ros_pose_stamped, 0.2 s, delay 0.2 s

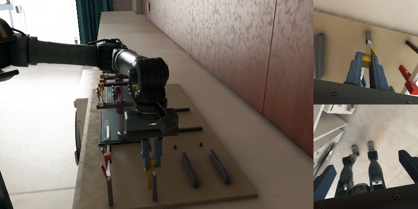R 395 -133 258, 0 0 -100, 0 -100 0, 110. L 519 291 100, -1 1 -100, -72 -70 0, 14. Base. Camera 878 -189 481, -54 75 -37, 82 58 -2
right_pose: {position: {x: 0.3949, y: -0.1330, z: 0.2576}, orientation: {x: -1.000, y: 0.001, z: 0.000, w: 0.000}}
right_gripper: {position: 0.1100}
left_pose: {position: {x: 0.5192, y: 0.2908, z: 0.1003}, orientation: {x: -0.921, y: 0.388, z: 0.004, w: 0.003}}
left_gripper: {position: 0.0136}
base: {forward: 0.0000, left: 0.0000, turn_left: 0.000}

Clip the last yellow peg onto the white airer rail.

left_pose: {position: {x: 0.5166, y: 0.2916, z: 0.1609}, orientation: {x: -0.921, y: 0.389, z: 0.001, w: 0.000}}
left_gripper: {position: 0.0000}
base: {forward: 0.0001, left: 0.0000, turn_left: 0.000}
